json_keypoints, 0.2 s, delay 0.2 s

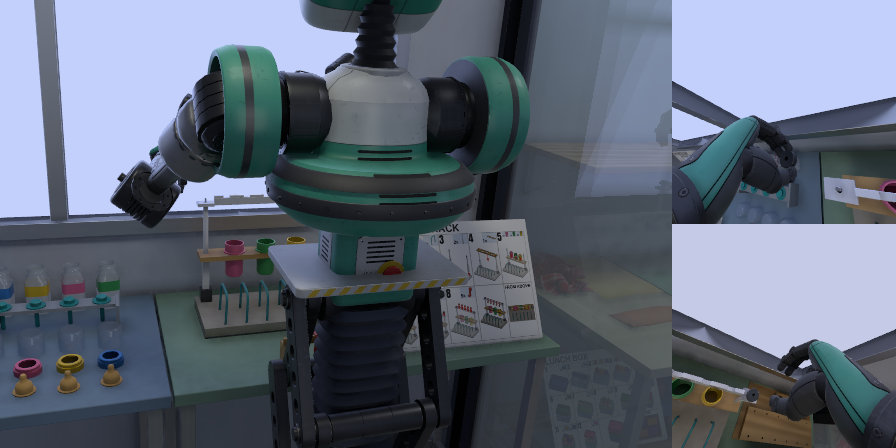R 575 -126 414, 0 -1 -100, 98 -20 0, 38, tips 15 20 125, 24 74 126, 7 74 125, -10 40 66, -22 39 59. L 600 241 312, 0 0 -100, -87 -49 0, 21, tips 15 -27 124, 24 -64 126, 6 -63 125, -10 -43 56, -22 -42 51. Base. Camera -945 391 724, 89 -33 -31, -32 -94 6
{"right": {"points": [575.1, -124.3, 533.7, 546.0, -119.7, 413.7, 603.1, -131.6, 413.6], "thumb": [14.7, 20.4, 124.7], "index": [23.9, 73.8, 125.8], "middle": [6.5, 73.7, 125.3], "ring": [-9.8, 40.2, 65.8], "little": [-21.6, 39.1, 59.4]}, "left": {"points": [599.5, 241.6, 431.7, 582.1, 231.5, 311.6, 617.7, 251.5, 311.7], "thumb": [14.9, -27.5, 124.5], "index": [23.9, -63.7, 125.6], "middle": [5.6, -62.9, 125.2], "ring": [-9.8, -43.2, 55.9], "little": [-22.0, -42.1, 51.1]}, "base": [0.0, 0.0, 0.000]}

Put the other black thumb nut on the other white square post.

{"right": {"points": [574.3, -125.0, 534.3, 545.2, -120.4, 414.4, 602.6, -132.3, 414.3], "thumb": [14.6, 20.4, 124.7], "index": [23.9, 74.0, 125.8], "middle": [6.5, 74.3, 125.2], "little": [-21.3, 38.5, 58.6]}, "left": {"points": [575.1, 187.1, 448.6, 565.3, 177.3, 328.7, 582.1, 197.4, 328.6], "thumb": [15.8, -38.4, 121.7], "index": [23.5, -58.0, 124.5], "middle": [5.5, -57.4, 123.3], "ring": [-9.9, -43.3, 55.6], "little": [-21.7, -42.1, 51.2]}, "base": [0.0, 0.1, 0.000]}
